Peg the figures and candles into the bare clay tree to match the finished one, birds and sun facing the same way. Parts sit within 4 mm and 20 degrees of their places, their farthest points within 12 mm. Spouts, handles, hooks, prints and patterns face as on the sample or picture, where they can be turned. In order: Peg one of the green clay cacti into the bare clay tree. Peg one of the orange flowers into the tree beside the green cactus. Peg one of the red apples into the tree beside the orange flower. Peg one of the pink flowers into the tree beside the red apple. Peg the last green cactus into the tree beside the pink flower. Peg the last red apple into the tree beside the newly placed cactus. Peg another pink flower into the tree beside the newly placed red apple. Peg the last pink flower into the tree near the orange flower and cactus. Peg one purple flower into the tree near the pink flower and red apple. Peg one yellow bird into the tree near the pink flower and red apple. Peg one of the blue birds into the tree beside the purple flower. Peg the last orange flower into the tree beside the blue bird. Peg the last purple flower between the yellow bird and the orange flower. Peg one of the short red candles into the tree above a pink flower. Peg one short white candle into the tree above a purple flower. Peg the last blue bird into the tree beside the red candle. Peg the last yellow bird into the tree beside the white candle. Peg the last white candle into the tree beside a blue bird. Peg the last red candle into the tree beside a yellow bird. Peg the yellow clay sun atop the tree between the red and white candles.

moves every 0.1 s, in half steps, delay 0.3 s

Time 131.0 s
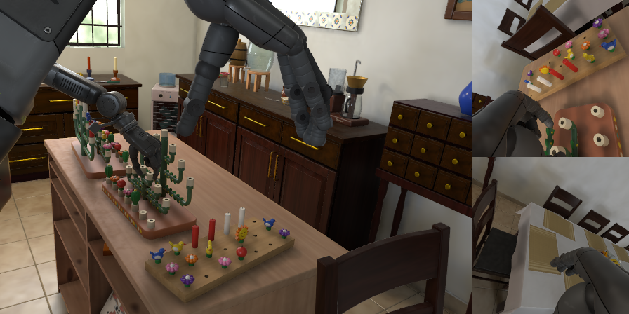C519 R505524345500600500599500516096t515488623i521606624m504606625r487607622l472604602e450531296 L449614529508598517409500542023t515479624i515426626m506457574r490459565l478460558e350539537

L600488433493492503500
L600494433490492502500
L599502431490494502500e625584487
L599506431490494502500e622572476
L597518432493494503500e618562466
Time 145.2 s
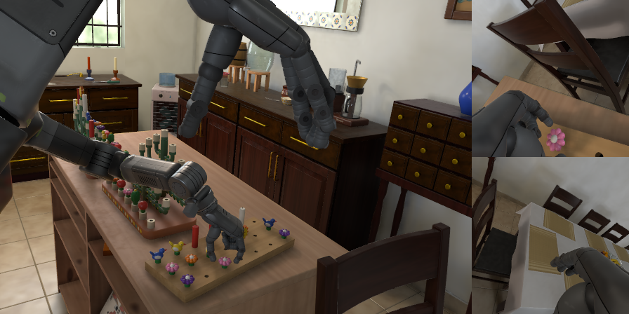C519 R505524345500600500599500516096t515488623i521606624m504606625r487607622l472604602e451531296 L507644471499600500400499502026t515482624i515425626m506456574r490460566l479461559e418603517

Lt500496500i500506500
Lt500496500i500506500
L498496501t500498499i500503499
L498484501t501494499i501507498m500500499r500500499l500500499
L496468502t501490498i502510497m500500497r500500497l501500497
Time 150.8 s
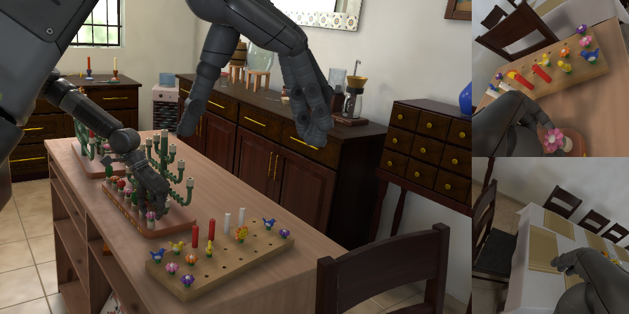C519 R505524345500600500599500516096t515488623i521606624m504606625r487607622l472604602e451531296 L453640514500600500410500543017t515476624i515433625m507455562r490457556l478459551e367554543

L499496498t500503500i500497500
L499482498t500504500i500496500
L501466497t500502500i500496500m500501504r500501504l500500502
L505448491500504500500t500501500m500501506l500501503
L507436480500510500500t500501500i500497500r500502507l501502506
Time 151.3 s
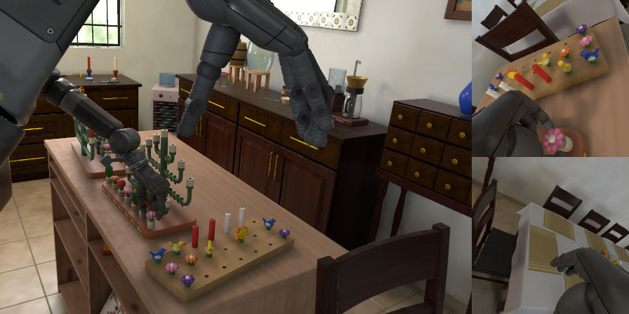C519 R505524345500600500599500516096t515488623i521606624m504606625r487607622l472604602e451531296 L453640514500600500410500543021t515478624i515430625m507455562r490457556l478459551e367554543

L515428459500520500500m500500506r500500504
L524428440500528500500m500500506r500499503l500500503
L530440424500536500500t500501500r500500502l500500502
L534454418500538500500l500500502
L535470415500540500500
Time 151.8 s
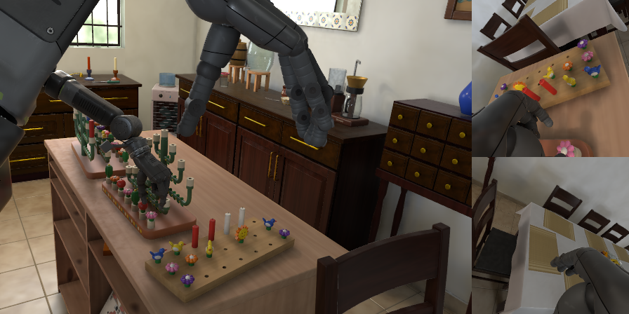C519 R505524345500600500599500516096t515488623i521606624m504606625r487607622l472604602e451531296 L455627511500600500413500548026t515481624i515425625m507456569r490459562l479461556e365550543

L535482415500540500500r500501501e579592492
L534496418500540500500e588586482
L534504418501540502500r500501501
L534516418499538503500r500500501
L533528416500538500500r500500501
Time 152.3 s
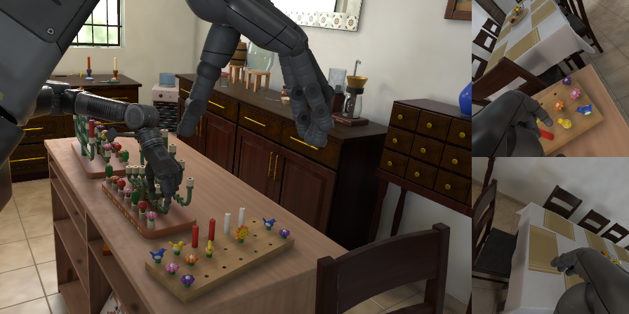C519 R505524345500600500599500516096t515488623i521606624m504606625r487607622l472604602e451531296 L463617491501600500432500574027t515482624i515424625m507456574r490459564l478461559e378569543

L532542419499536498500m500500501
L529554426499534498500
L523558442500528500500
L515556459500520500500
L507546475500512500500
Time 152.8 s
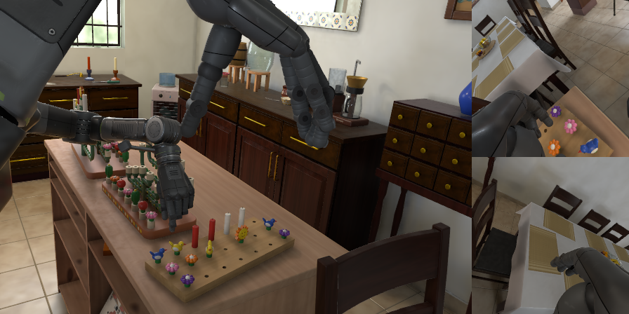C519 R505524345500600500599500516096t515488623i521606624m504606625r487607622l472604602e450531296 L471623471500600500460500592027t515482624i515424625m507456574r490460566l478461559e400587534

L502534490499506498500
L499518498
L498506501500502500500
hold
L498498501500500500500
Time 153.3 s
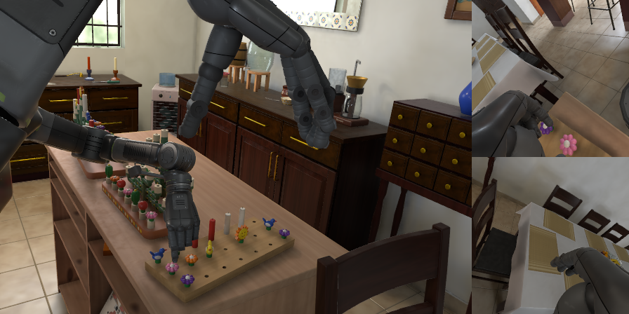C519 R505524345500600500599500516096t515488623i521606624m504606625r487607622l472604602e450531296 L475635461500600500475500597027t515482624i515424625m507456574r490460566l478461559e408596527

hold
L498504501
L498518501
L496530500
L496536500
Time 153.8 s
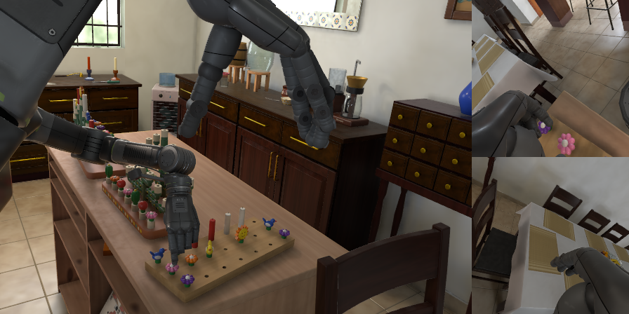C519 R505524345500600500599500516096t515488623i521606624m504606625r487607622l472604602e450531296 L475636461500600500476500597027t515482624i515424625m507456574r490460566l478461559e408596527

L498532501
L498524501
L498516501t500495500i500505500
hold
Li500505500
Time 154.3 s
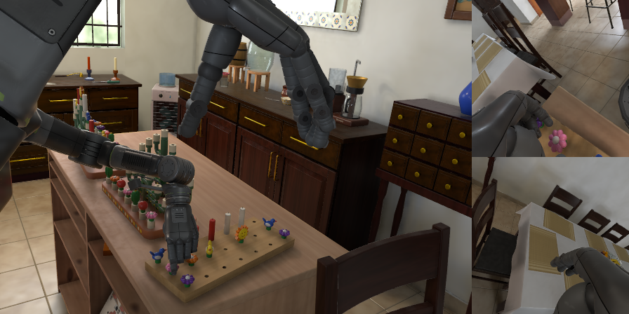C519 R505524345500600500599500516096t515488623i521606624m504606625r487607622l472604602e450531296 L475644461500600500476500597027t515482624i515424625m507456574r490460566l478461559e407598526

L498498501t500496500i500505500
Li500505500
Lt500497500i500505500
L498490501t500499500i500503500
L498476501t501494499i501506499m500500498r500500499l501500499
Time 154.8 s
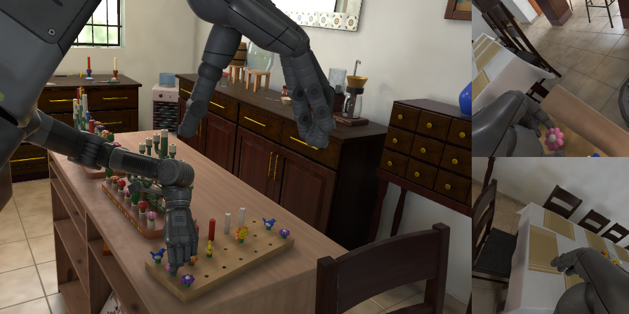C519 R505524345500600500599500516096t515488623i521606624m504606625r487607622l472604602e450531296 L475645461500600500476500597018t515477624i515431626m507456574r490460566l478461559e407599525

L498460501t501489498i501510497m500500497r500500497l501500497
L495448504499498498500i502511497m500500497
L486438519500492500500t501487497i502512497m500500497r500500497
L475430537500486500500m500500497r500500497l501500498
L463426555500480500500m500500497l501499498
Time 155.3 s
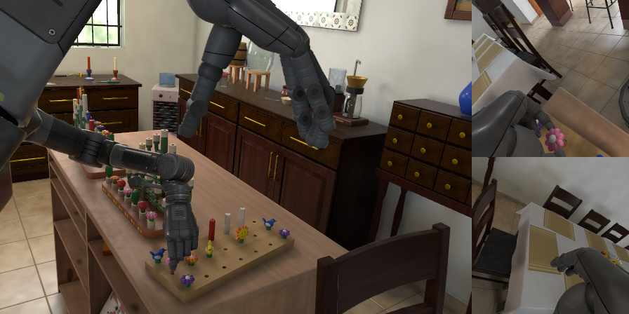C519 R505524345500600500599500516096t515488623i521606624m504606625r487607622l472604602e450531296 L475640461500600500476500597017t515476624i515433625m507456572r490460564l479460557e407598526

L451422569500472500500i501512497m500500497r500500497l500500498
L445424578500466500500m500500497r500500497l500500498e409416557
L443426585500462500500
L444434587500460500500m500500497r500499497l500499498
L448442586500460500500
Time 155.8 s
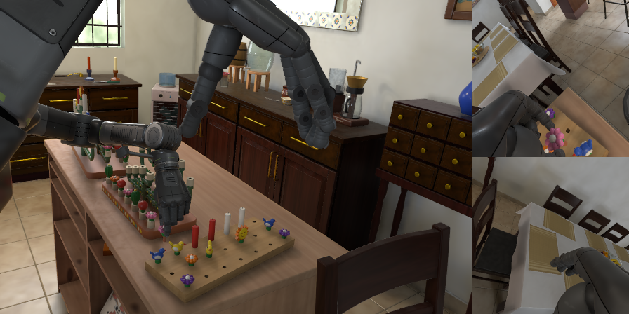C519 R505524345500600500599500516096t515488623i521606624m504606625r487607622l472604602e450531296 L467623473500600500460500592016t515475624i516433626m507456568r490460560l479460554e398588535

L448450586500458500500
L452458586500458500500m500499498r500499499l500499499
L455466587500458500500
L459474587501458502500e420386467
L459478587501458502500r499498499e427410462
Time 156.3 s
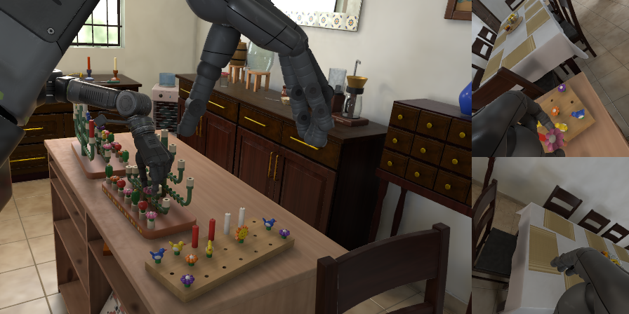C519 R505524345500600500599500516096t515488623i521606624m504606625r487607622l472604602e450531296 L454609494501600500432500573016t515475624i515433625m507456564r490459557l478459552e371559544

L461482587500458500500e433434461
L461484587500458500500e442444462
L460484585500458500500
L460484585501458502500
L460486585501458502500
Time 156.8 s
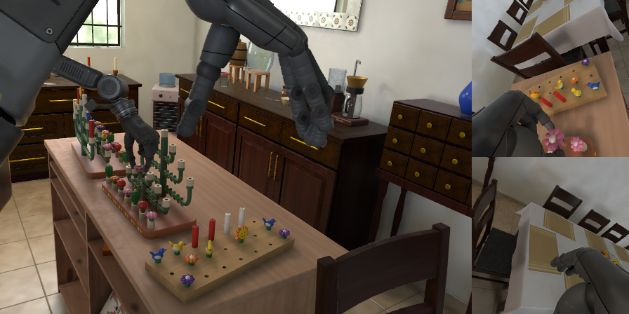C519 R505524345500600500599500516096t515488623i521606624m504606625r487607622l472604602e450531296 L444603516501600500410501544016t515475624i515433625m507455563r490457556l478458551e352532536

L459488587501458502500
L459490587500458500500
L461492591500456500500
L462496593500458500500e489478481
L461500597501458502500
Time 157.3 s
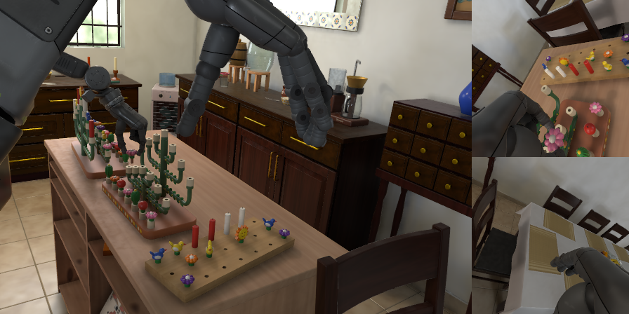C519 R505524345500600500599500516096t515488623i521606624m504606625r487607622l472604602e450531296 L434600537500600500400500510016t515475624i515433625m507455563r490457556l478458551e341523527

L461506602501458502500
L464518607501458502500
L468532607500460500500
L475550602502462499500
L484566594502466499500e541522535
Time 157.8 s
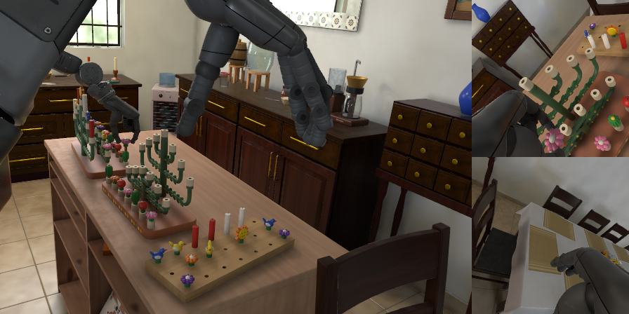C519 R505524345500600500599500516096t515488623i521606624m504606625r487607622l472604602e450531296 L424600561500600500404500473016t515475624i515433625m507455563r490457556l478458551e338519524

L494572577503474501500e549528538
L501570558501480502500e546532535
L505560537501486502500e536530528
L505542522502490499500e526520519
L505526511
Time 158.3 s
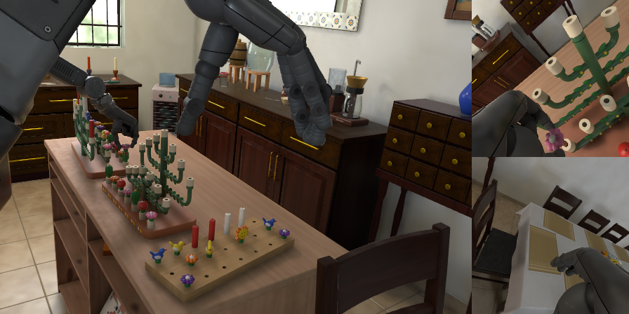C519 R505524345500600500599500516096t515488623i521606624m504606625r487607622l472604602e450531296 L419614584500600500415500448016t515475624i515433625m507455563r490457556l478458551e346524530

hold
hold
hold
L501498497
hold
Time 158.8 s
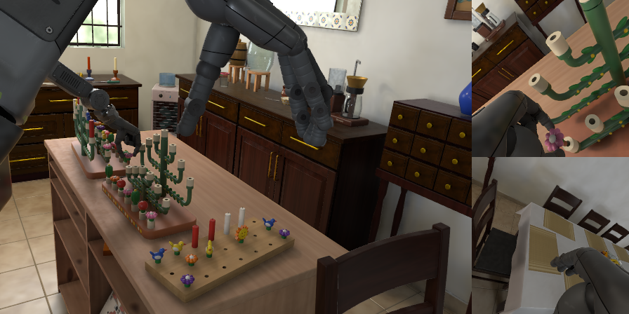C519 R505524345500600500599500516096t515488623i521606624m504606625r487607622l472604602e450531296 L420623589500600500418500443016t515475624i515433625m507455563r490457556l478458551e351529535

L502502499
L504506500
L504510500
L504510498
L501510497
L501508497
L501508497
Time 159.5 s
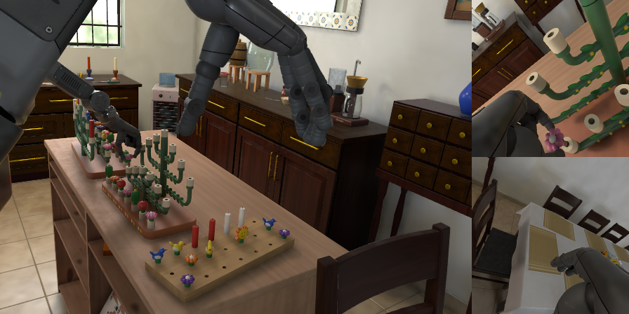C519 R505524345500600500599500516096t515488623i521606624m504606625r487607622l472604602e450531296 L420624589500600500418500443016t515475624i515433625m507455563r490457556l478458551e352530535

L501508497
L501510497
L502510499
L502510499
L502508499
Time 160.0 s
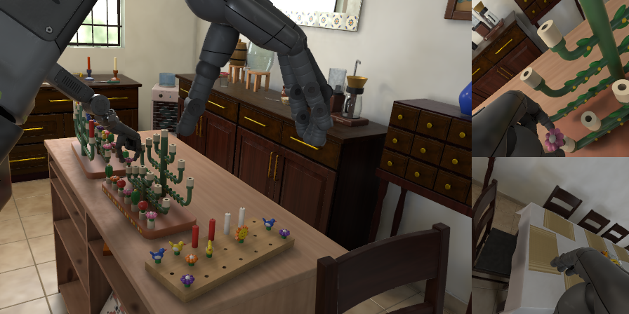C519 R505524345500600500599500516096t515488623i521606624m504606625r487607622l472604602e450531296 L420627589500600500418500443016t515475624i515433625m507455563r490457556l478458551e353532536

L499504498
L501498497
hold
hold
hold
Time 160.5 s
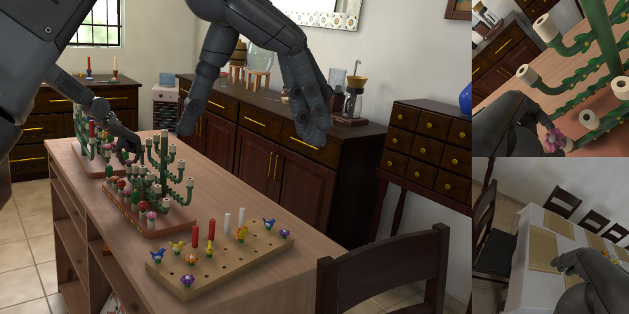C519 R505524345500600500599500516096t515488623i521606624m504606625r487607622l472604602e450531296 L420629589501600500418501443016t515475624i515433625m507455563r490457556l478458551e353533537

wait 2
L499496498t502491498i501509498
Lt500497499i500503499
Lt500501500i500499500
Li500499500
Lt500502500i501498500
L502494499t500502500i500498500
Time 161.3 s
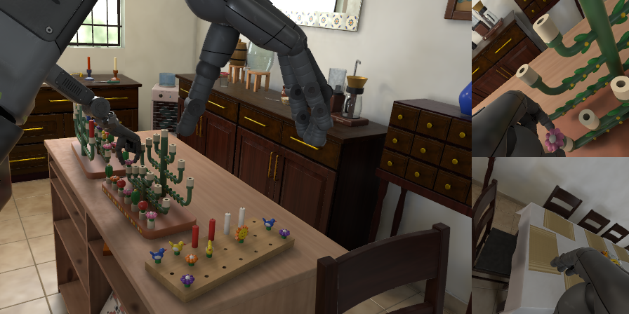C519 R505524345500600500599500516096t515488623i521606624m504606625r487607622l472604602e450531296 L420629589500600500418500443017t515476624i515433626m507455563r490457556l478458551e353533537

L502484499t500505500i500494500m500501502r500501501l500501501
L501472497t500504500m500501505r500501502l500500503
L499470494t500502500m500502507r500502506l500501504
L500474489i500499500m499501507r500501504l501503504
L500480474500504500500m499500506r501503504l501502505
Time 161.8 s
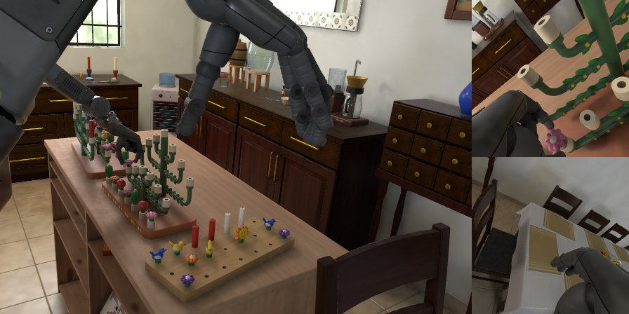C519 R505524345500600500599500516096t515488623i521606624m504606625r487607622l472604602e450531296 L420628589500600500418500443022t515479624i515429626m507455563r490457556l478458551e353533536

L498478460500506500500t500501500i500499500r500502504
L499474437498510501500r500501503
L503470420498514501500m500500501r500500502l500500502
L507468401497522499500m500500501r500499501
L514470392497526499500r500499501
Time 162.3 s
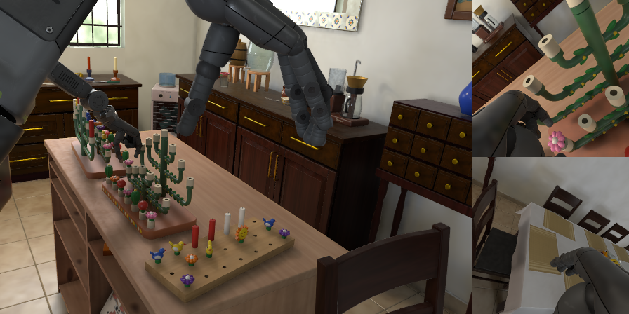C519 R505524345500600500599500516096t515488623i521606624m504606625r487607622l472604602e450531296 L420622585500600500417501444026t515481624i515425626m506457573r490461563l478461558e351527534

L523474386497532497500r500499501
L531478386496534500500r500500501l501500500e488482483
L540482385495538498500r500500501e495494493
L545488387496540500500
L549490392495542498500
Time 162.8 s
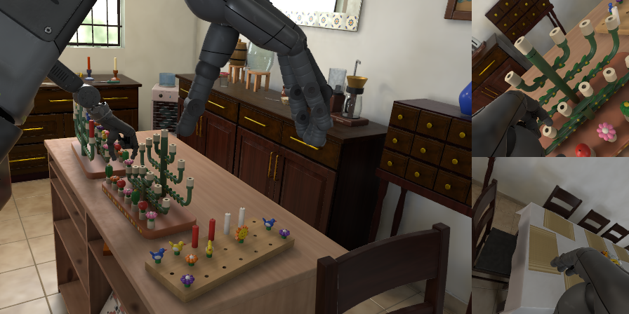C519 R505524345500600500599500516096t515488623i521606624m504606625r487607622l472604602e450531296 L422616562501600499408500460027t515482624i515424626m506457574r490460565l478461560e346518527

L549494396496542500500
L552496399496542500500
L552498403496540502500
L553498401496542500500e546530530
L554498403497540499500e548532531
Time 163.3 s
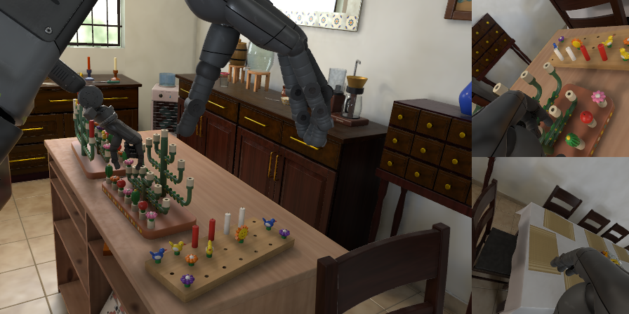C519 R505524345500600500599500516096t515488623i521606624m504606625r487607622l472604602e450531296 L432613534501600495400500494027t515482624i515424626m506457574r490460566l479461560e347518528

L555500405499540498500e554546535
L555500406500540500500e559564540
L550500415500536500500e552578539
L543500427500530500500e546598535
L538502436501526497500
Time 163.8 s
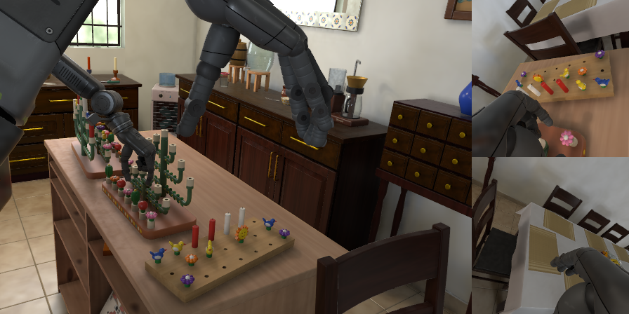C519 R505524345500600500599500516096t515488623i521606624m504606625r487607622l472604602e451531296 L445613511498600494404500528027t515482624i515424626m506457574r490460566l479461560e358525535

L535504444501524497500
L535510446501522497500e543704503
L543514438501524497500e569710479
L552518423501530497500e599672462
L560526411504534498500
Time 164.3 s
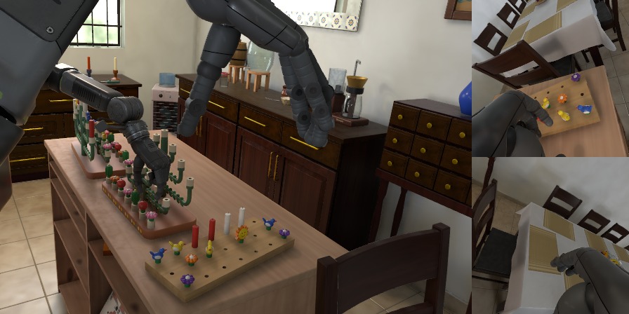C519 R505524345500600500599500516096t515488623i521606624m504606625r487607622l472604602e450531296 L456613493497600496415500552027t515482624i515424626m506457574r490460566l479461560e369553543

L564534405504536498500
L565540402503534497500
L563542408503530497500
L560548411503526497500
L555552420501524497500
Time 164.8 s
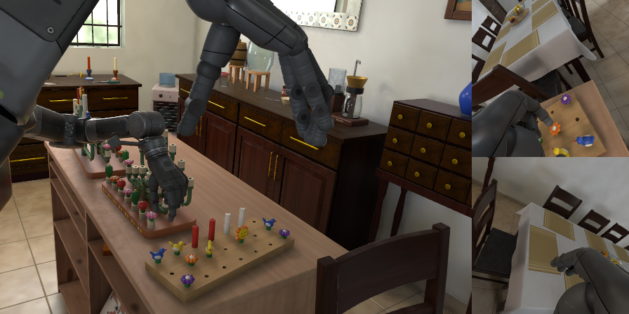C519 R505524345500600500599500516096t515488623i521606624m504606625r487607622l472604602e450531296 L468619475498600498430500572027t515482624i515424626m506457574r490460566l479461560e392592534

L544554435501518497500
L532552453500514496500
L517544473499508498500
L508534488499506498500
L501518497
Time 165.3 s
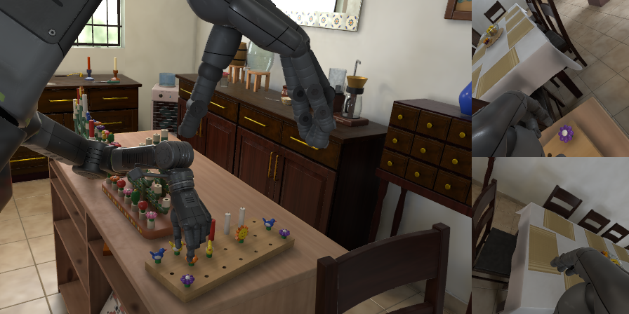C519 R505524345500600500599500516096t515488623i521606624m504606625r487607622l472604602e451531296 L483632454499600500448499585027t515482624i515424626m506457574r490460566l479461560e412604519

hold
hold
hold
hold
hold
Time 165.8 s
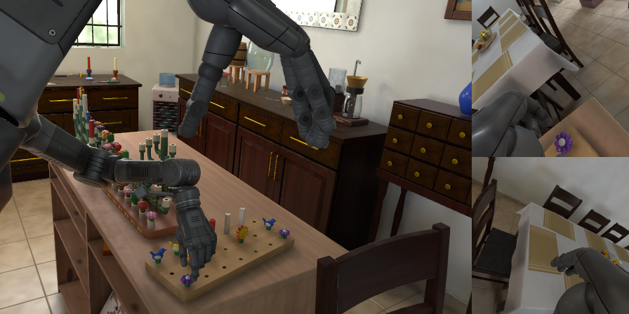C519 R505524345500600500599500516096t515488623i521606624m504606625r487607622l472604602e451531296 L486639451500600500452500588027t515482624i515424626m506457574r490460566l479461560e414607515

L496498502
L495498504
hold
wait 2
L497508499
L497516497
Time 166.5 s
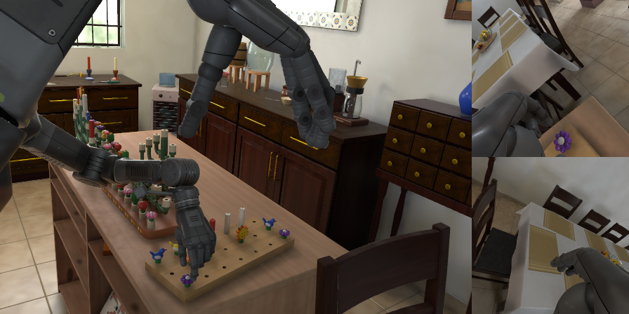C519 R505524345500600500599500516096t515488623i521606624m504606625r487607622l472604602e451531296 L485639451500600500452500588027t515482624i515424626m506457574r490460566l479461560e414607515

L497522497
L498520501
L498518501
L498514501t500498500i500503500
L498508501t500495500i500506500
L498504501
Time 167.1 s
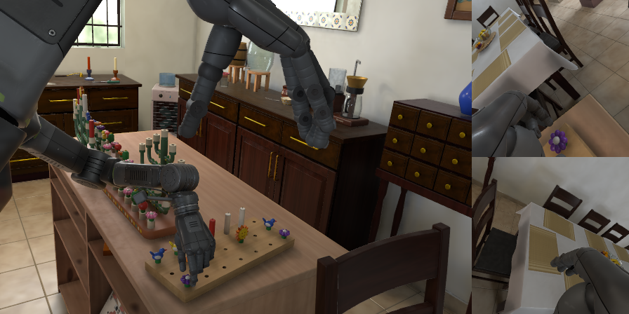C519 R505524345500600500599500516096t515488623i521606624m504606625r487607622l472604602e451531296 L485643451500600500452500588027t515482624i515424626m506457574r490460566l479461560e413609514

Lt500496500i500506500
Lt500496500i500506500
Li500506500
L498496501t500501500i500502499
L498484501t500496499i500506498m500500499r500500499l500500499
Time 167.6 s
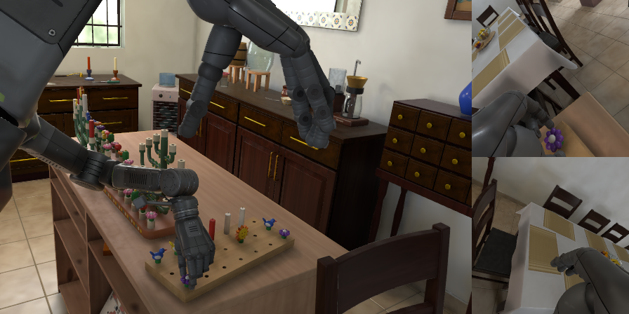C519 R505524345500600500599500516096t515488623i521606624m504606625r487607622l472604602e451531296 L485645451500600500452500588020t515477624i515430626m506457574r490460566l479461560e412609514

L499468503t501491498i501509497m500500497r500500497l500500497
L498452505500498500500t501487497i501511497l501500497
L495442509500494500500m500500497r500500497
L490430522500486500500m500500497r500500497l501499497
L484420539500480500500m500500497
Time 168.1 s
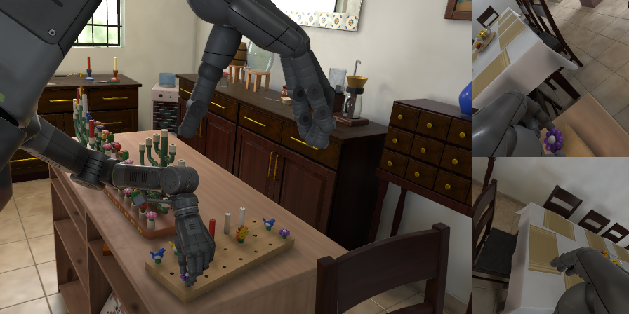C519 R505524345500600500599500516096t515488623i521606624m504606625r487607622l472604602e451531296 L485643451500600500452500588017t515477624i515433625m506457573r490460565l479461559e413609514

L476414560498470501500t501489498m500500497r500500497
L471414574498464501500m500500497r500500497l500500498
L469422581500460500500
L469434579500460500500m500500497r500499498l500500498
L469446581501458502500
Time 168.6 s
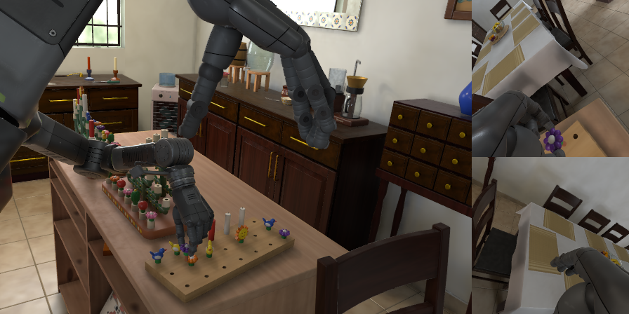C519 R505524345500600500599500516096t515488623i521606624m504606625r487607622l472604602e451531296 L483626458500600500441500581016t515476624i515433625m506456568r490460560l479460555e411602521

L471456580501458502500
L472466582500460500500m500499498r499499499l500499499
L472474582500460500500
L471478584500460500500
L472482586500458500500r500499499l500499499
